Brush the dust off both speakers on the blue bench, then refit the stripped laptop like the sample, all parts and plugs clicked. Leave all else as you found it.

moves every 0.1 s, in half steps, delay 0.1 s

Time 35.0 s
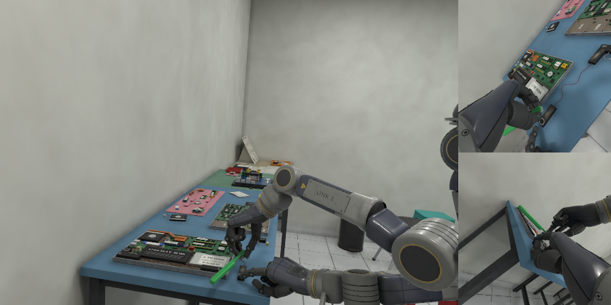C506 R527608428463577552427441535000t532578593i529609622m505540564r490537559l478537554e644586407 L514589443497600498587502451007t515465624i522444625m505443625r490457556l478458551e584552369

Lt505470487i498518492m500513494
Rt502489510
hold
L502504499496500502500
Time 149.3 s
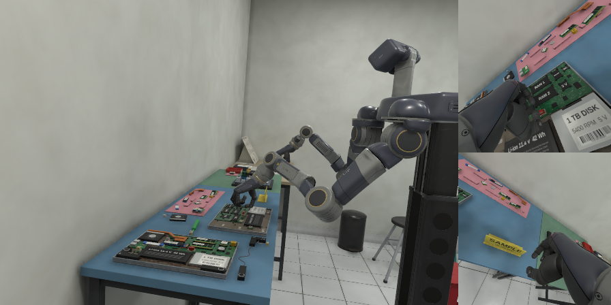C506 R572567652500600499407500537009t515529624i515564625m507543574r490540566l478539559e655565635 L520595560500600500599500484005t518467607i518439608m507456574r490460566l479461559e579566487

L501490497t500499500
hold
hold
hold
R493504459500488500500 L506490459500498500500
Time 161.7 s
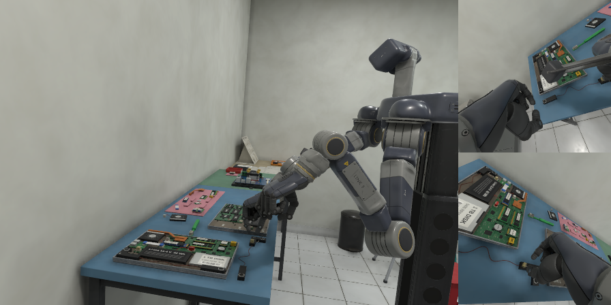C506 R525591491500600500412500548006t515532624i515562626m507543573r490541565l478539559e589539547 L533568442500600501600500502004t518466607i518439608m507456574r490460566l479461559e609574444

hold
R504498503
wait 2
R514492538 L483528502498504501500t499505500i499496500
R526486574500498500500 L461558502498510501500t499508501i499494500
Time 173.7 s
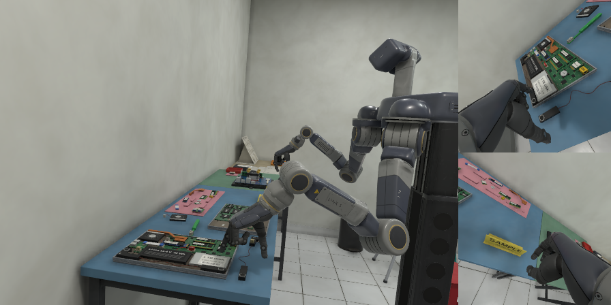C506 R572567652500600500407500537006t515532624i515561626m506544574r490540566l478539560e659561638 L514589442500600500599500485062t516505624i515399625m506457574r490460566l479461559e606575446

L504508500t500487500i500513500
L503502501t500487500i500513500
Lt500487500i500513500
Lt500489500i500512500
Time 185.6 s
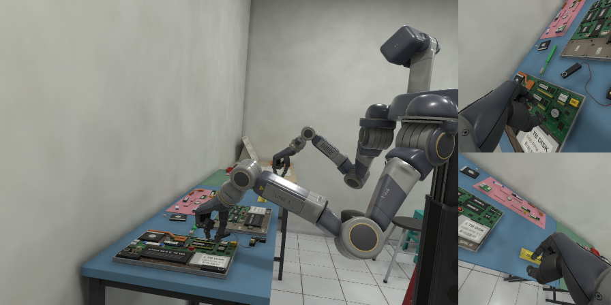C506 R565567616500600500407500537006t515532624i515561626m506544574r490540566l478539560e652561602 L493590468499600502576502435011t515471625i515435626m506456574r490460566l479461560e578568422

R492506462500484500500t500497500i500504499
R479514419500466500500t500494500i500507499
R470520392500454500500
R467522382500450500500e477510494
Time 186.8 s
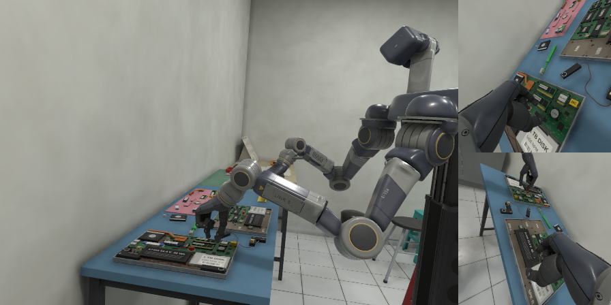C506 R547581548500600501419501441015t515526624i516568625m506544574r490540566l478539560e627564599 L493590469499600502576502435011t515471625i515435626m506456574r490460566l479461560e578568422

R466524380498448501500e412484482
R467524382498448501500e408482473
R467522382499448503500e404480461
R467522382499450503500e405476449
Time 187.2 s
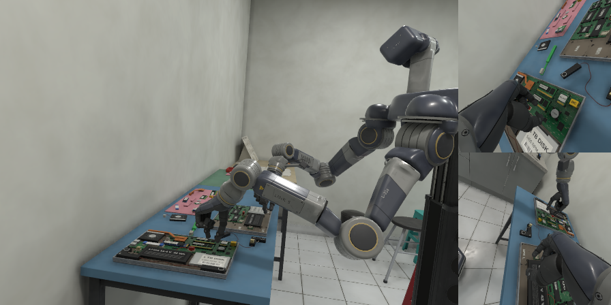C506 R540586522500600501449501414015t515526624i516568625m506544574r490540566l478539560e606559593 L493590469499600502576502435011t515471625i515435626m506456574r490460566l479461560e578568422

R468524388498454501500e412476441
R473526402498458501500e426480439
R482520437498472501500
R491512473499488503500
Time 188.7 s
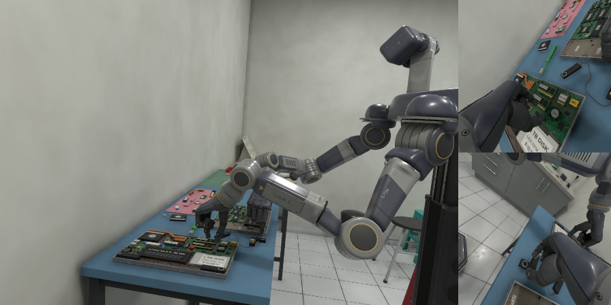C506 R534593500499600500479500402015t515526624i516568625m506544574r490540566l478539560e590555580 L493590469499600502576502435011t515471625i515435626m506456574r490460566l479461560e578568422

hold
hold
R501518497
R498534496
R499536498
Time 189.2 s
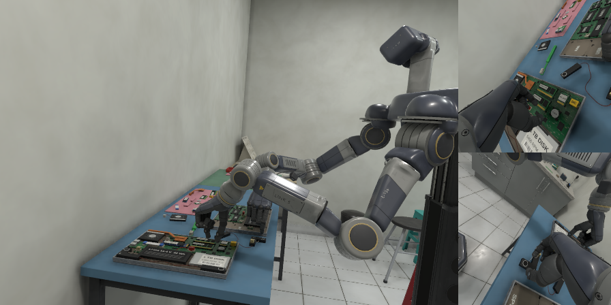C506 R534595500500600500479500402015t515526624i516568625m506544574r490540566l478539560e591557579 L493590469499600502576502435011t515471625i515435626m506456574r490460566l479461560e578568422

R500530500
R502520499
R503510501
R503502501500500500500
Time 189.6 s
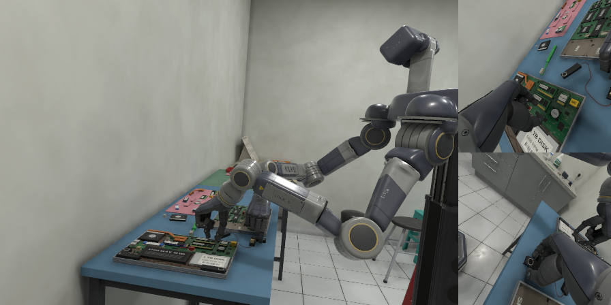C506 R533601500500600500479500402015t515526624i516568625m506544574r490540566l478539560e592559578 L493590469499600502576502435011t515471625i515435626m506456574r490460566l479461560e578568422

Rt501501500i500501500
Rt501505499i500497499m500500499r500500499l500500499
Rt501506499i500496499m500500497r500500497l501500497
Rt501507499i500495499
Rt500506499i500495500m500500497r500500497l501501497
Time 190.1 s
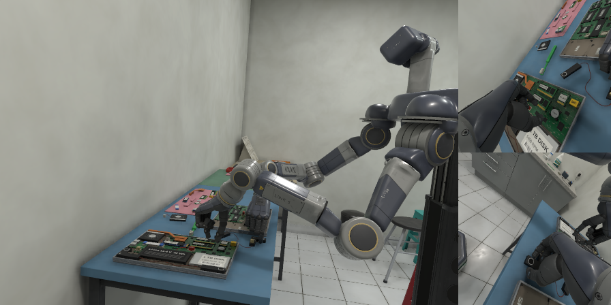C506 R533601500500600500479500402011t515529624i516566624m506544573r490540564l478539559e592559578 L493590469499600502576502435011t515471625i515435626m506456574r490460566l479461560e578568422

Rt500506499i500496500m500500497r500500497l501501497
Rt500506499i500495499m500500497
R503498501t501506499i501495499m500500497r500500497l500500498
R503484501t501507499i501494499m500500497l500500498
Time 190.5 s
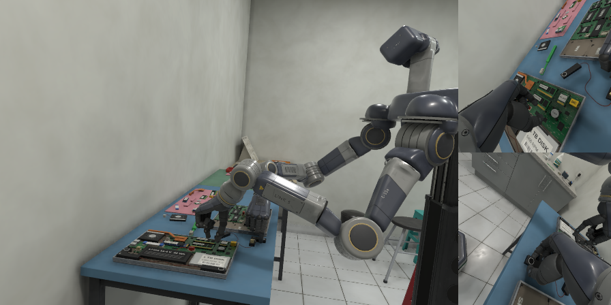C506 R533601500500600500479500402007t515532623i515563624m506544569r490540561l479540555e592559578 L493590469499600502576502435011t515471625i515435626m506456574r490460566l479461560e578568422

R503470501m500500497r500501497l500500498
R503460501m500500497l500501498e488480506
R503460501t500507498i500492498m500500497r500501498e486478507
R502474499i501492498m500501498r500501499l500501499
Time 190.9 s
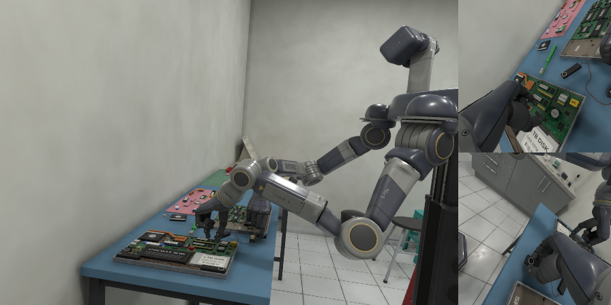C506 R533596500500600500479500402006t515533624i516564625m506544565r490541558l479540552e591557579 L493590469499600502576502435011t515471625i515435626m506456574r490460566l479461560e578568422

R500488500
hold
R503498501t501508498r499501499l500501499
hold
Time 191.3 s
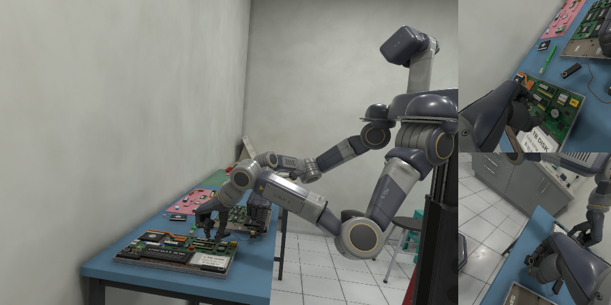C506 R533592500500600500479500402006t515533624i516563625m506545563r490542557l478541551e590555579 L493590469499600502576502435011t515471625i515435626m506456574r490460566l479461560e578568422

hold
hold
R514480502499526498500 L518486469500490500500
R526460503501552497500 L534474434500478500500
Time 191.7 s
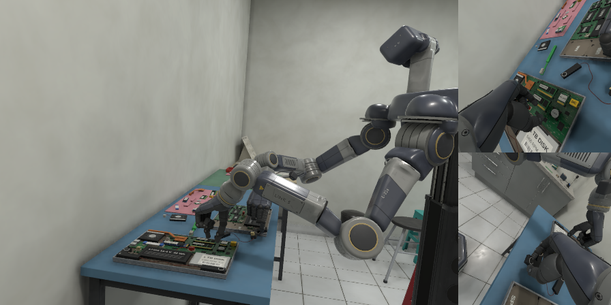C506 R533592500500600500479500402006t515533624i516563625m506545563r490543556l478542551e590555579 L493590469499600502576502435011t515471625i515435626m506456574r490460566l479461560e578568422

R530456501501564497500 L548466413500472500500
R526462498501568497500 L552462404499468498500
R520472495502570495500 L551462401499466498500
R512480489502570495500 L550464399499466498500
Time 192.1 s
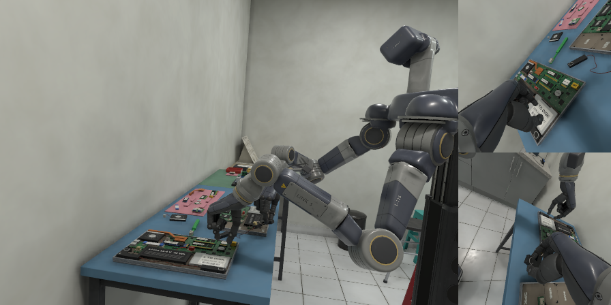C506 R539584500502600500438501421006t515533624i516563625m506545563r490543556l478542551e594557582 L503583451499600502587502451010t515471625i515435626m506456574r490460566l479461560e588573418

R510482488503568496500e478498469 L550464399498468496500
R511482490503568496500e469494462 L552462400498468496500
R509484491505570497500e466492450 L552460400497466499500
R507486492505570497500e464490442 L552462400497466499500
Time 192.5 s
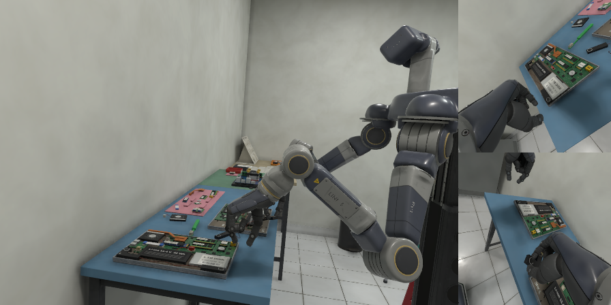C506 R541580498505600500407505463006t515533624i516563625m506545563r490543556l478542551e590558576 L514576429499600501597501475010t515471625i515435626m506456574r490460566l479461560e596575414

R500490496504568496500e465488439 L549464406499470498500
R493496499504568496500e468486438 L543468418499474498500
R487498502507568496500 L528478445499482498500
R485500505507568496500 L514488475499490498500
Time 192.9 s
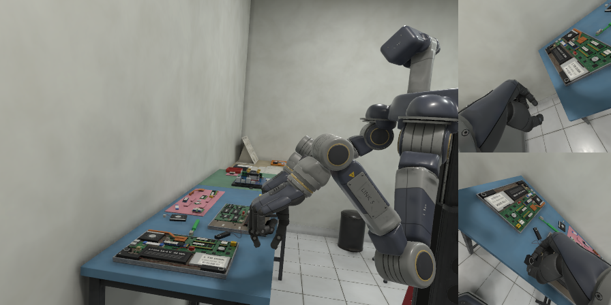C506 R540578497509600500403508521006t515533624i516563625m506545563r490543556l478542551e582554559 L525567407500600500600500500010t515471625i515435626m506456574r490460566l479461560e600575410

R485502505507566496500e460450457 L505494493
R485502505507566496500e440396479
R482500509508568498500e442378478
R483502511508570498500e460396464
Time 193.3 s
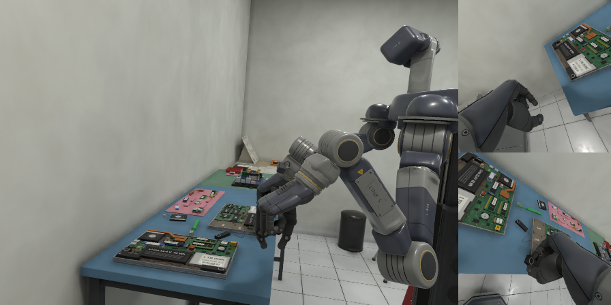C506 R537579497512599501422509562006t515533624i516563625m506545563r490543556l478542551e574543553 L526567405500600500600500502010t515471625i515435626m506456574r490460566l479461560e600574409

R482510518509568495500e477426460
R483518529509568495500e488450463
R483528538510568497500e494472462 L504498503
R482532540510566497500e499484462 L504498503
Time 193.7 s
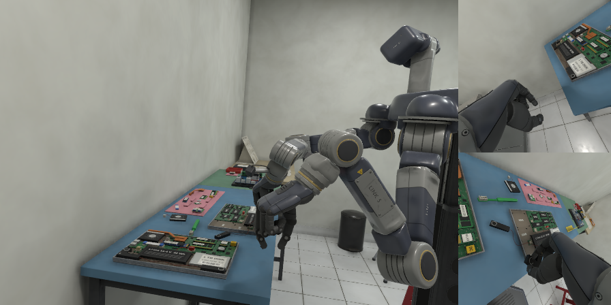C506 R533581501515599501464504593006t515533624i516563625m506545563r490543556l478542551e568526545 L526567405500600500600500502010t515471625i515435626m506456574r490460566l479461560e600574409

R483534542510562497500e503498462
R485534541508556498500e503504462
R497538538506540499500
R505536536504520500500
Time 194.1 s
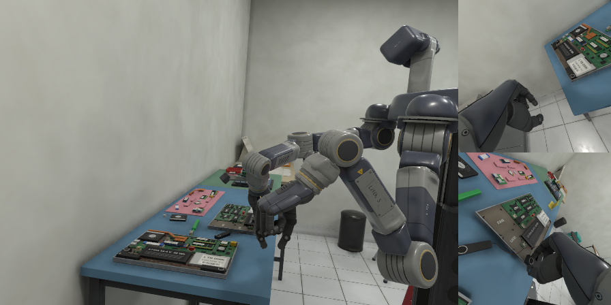C506 R528590510517598501514496599006t515533624i516563625m506545563r490543556l478542551e569525537 L526567405500600500600500502010t515471625i515435626m506456574r490460566l479461560e600574409

R509528527502508499500
R506518517
R506508508
R504502504
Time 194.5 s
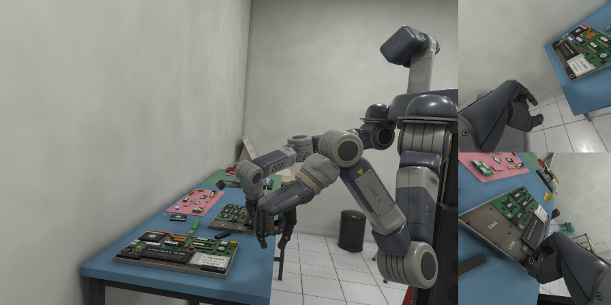C506 R529596515518598501520495598006t515533624i516563625m506545563r490543556l478542551e569528539 L526567405500600500600500502010t515471625i515435626m506456574r490460566l479461560e600574409

hold
hold
hold
hold
hold
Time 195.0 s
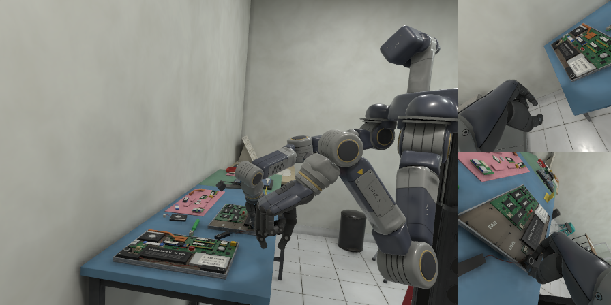C506 R529596515518598501520495598006t515533624i516563625m506545563r490543556l478542551e569528539 L526567405500600500600500502010t515471625i515435626m506456574r490460566l479461560e600574409

L504498503
hold
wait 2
R501506502498496487500
R499510503497494477500
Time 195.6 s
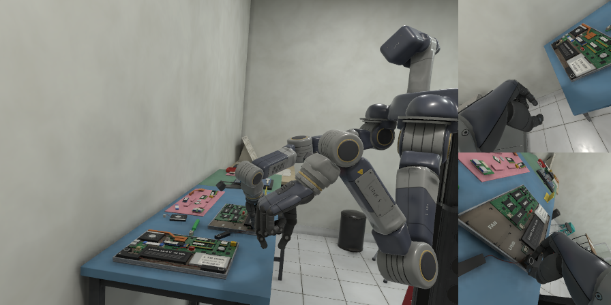C506 R529597515522598501519495598006t515533624i516563625m506545563r490543556l478542551e569529537 L526567405500600500600500502010t515471625i515435626m506456574r490460566l479461560e600574409

R503508501498496483500
R504504503
hold
hold
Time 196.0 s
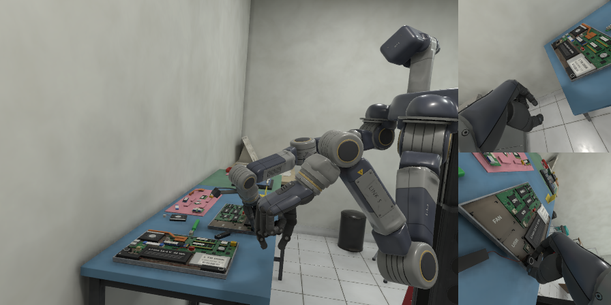C506 R529598515529596501517494598006t515533624i516563625m506545563r490543556l478542551e571530532 L526567405500600500600500502010t515471625i515435626m506456574r490460566l479461560e600574409

hold
hold
R503498501501498497500
R504498503500496496500
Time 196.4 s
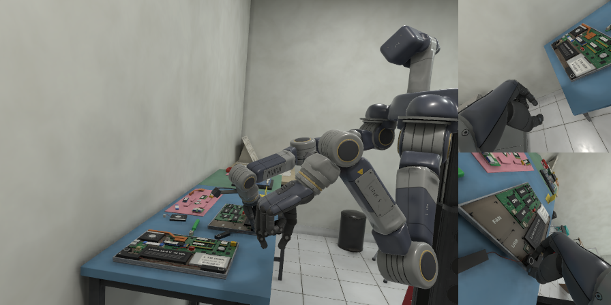C506 R529598516530595501516494598006t515533624i516563625m506545563r490543556l478542551e571530531 L526567405500600500600500502010t515471625i515435626m506456574r490460566l479461560e600574409

R505498502499496498500
R504500503
R504500503500498500500
hold
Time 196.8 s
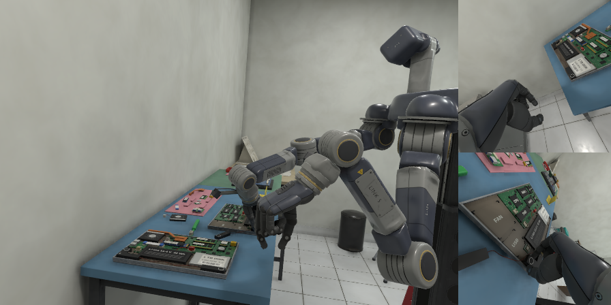C506 R529598516531595502514494599006t515533624i516563625m506545563r490543556l478542551e571530532 L526567405500600500600500502010t515471625i515435626m506456574r490460566l479461560e600574409

hold
R504500503
R504502503
hold
hold
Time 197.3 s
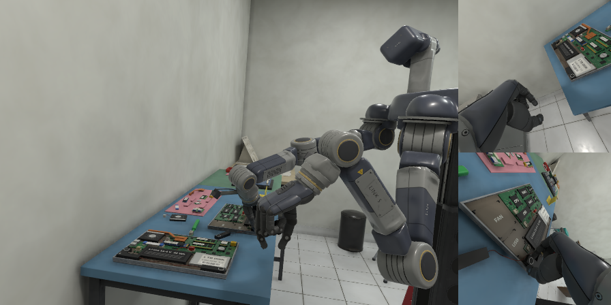C506 R529598516531595502514494599006t515533624i516563625m506545563r490543556l478542551e571530531 L526567405500600500600500502010t515471625i515435626m506456574r490460566l479461560e600574409

Rt500506498i501494498
Rt500502500i500498500
R504498503t500499500i500501500
R504486503t500498500i500502500
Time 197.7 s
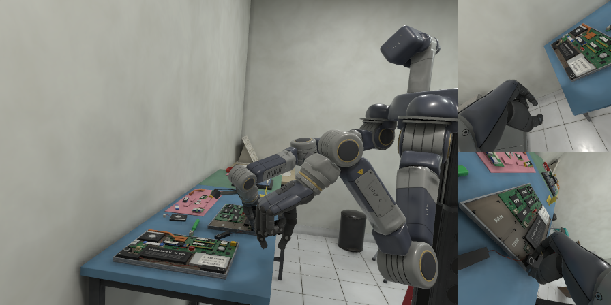C506 R529598516531595502514494599007t515532624i516564625m506545563r490543556l478542551e571530531 L526567405500600500600500502010t515471625i515435626m506456574r490460566l479461560e600574409

R504472503e492478506
R504464503e489462505
R504466503t500498500i500499500m500499503r500499502l500499502e492460502
R504478500i499500500m500499507r500499504l500499503
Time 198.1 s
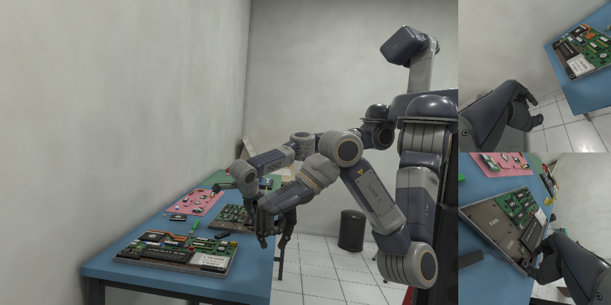C506 R529592516531595502514493599010t515530624i516565625m506545563r490542556l478542551e569525533 L526567405500600500600500502010t515471625i515435626m506456574r490460566l479461560e600575409

R503490501t500498500m500498505r501497505l500499503
R504496503m500500506r500499506l501498505
Rm500500505l501499503
Rr500501503l500500503
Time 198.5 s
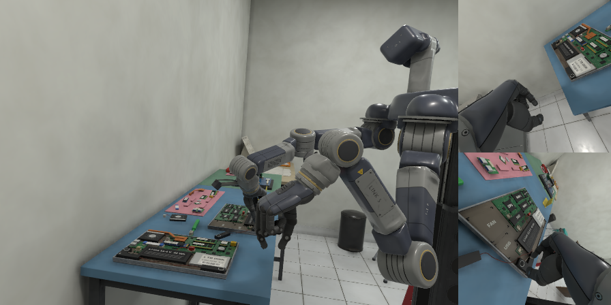C506 R529590516531595502514493599011t515528624i515566625m506543570r490540562l478540556e569522534 L526567405500600500600500502010t515471625i515435626m506456574r490460566l479461560e600574409

Rr500500502l500500502
Rm500501502r500500502
Rt500495502i500506502
Rt500483503i499519503
Rt500470501i500531500l501499501
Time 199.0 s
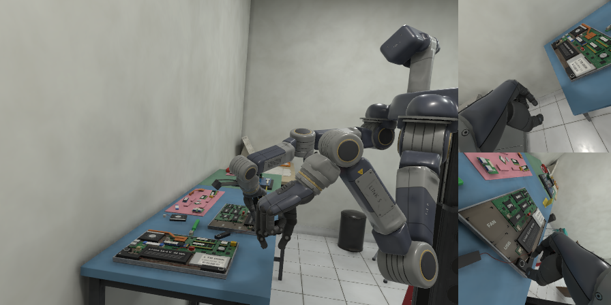C506 R530590516531595502514494599016t515525625i515570626m506544574r490540565l478540558e569522534 L526567405500600500600500502010t515471625i515435626m506456574r490460566l479461560e600574409

Rt500467498i500531497
Rt500475496i501521496r500500501
Rt500487497
hold
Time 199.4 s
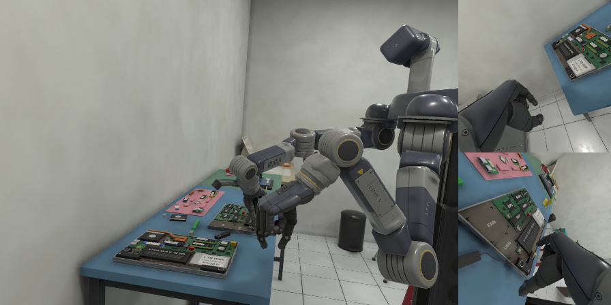C506 R530590516531595502514494599070t515489623i515605624m506544575r490540566l479539559e569522534 L526567405500600500600500502010t515471625i515435626m506456574r490460566l479461560e600574409

hold
R510502502499502516500t500504501i500496501
R516506501498504532500t500512502i500489502
R520504503498504537500t500512501i500488501e494480564
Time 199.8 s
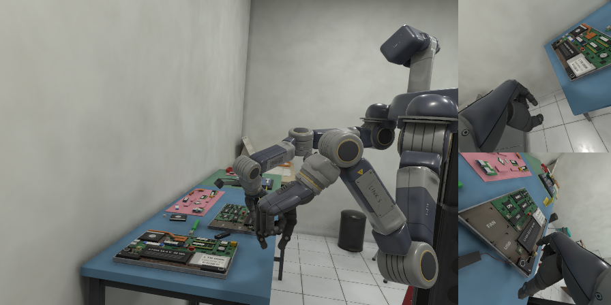C506 R530591515519598501516496599064t515493624i515600625m506544575r490540566l479539559e568521542 L526567405500600500600499502010t515471625i515435626m506456574r490460566l479461560e600574409

R519504502500504536500t500512499i500487496 Le502500495
R515504499499502525500t500509493i500489490 L503498501
R509500500499500512500t500511487i501487483
R503498501t501511484i501489486
